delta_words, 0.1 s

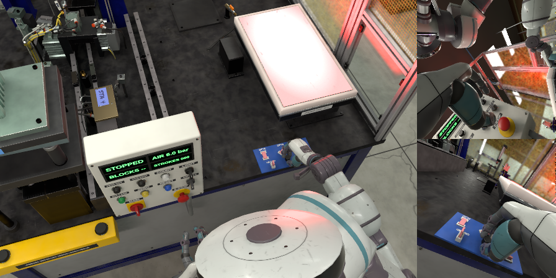R 312 1379 798, -18 96 21, -22 -25 94, 11, tips 22 42 153, 34 73 155, 9 73 154. L -66 1233 427, -9 -14 99, -65 76 5, 50, tips 21 -23 153, 30 -93 154, 6 -93 154. Base. Camera 1413, -1 84 54, 100 1 0

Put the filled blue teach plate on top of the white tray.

R up 12 tipaway 0 close 11t504531487i497483494m499483492 L right 0 open 1t500500500i500500500m500500500 B500500500
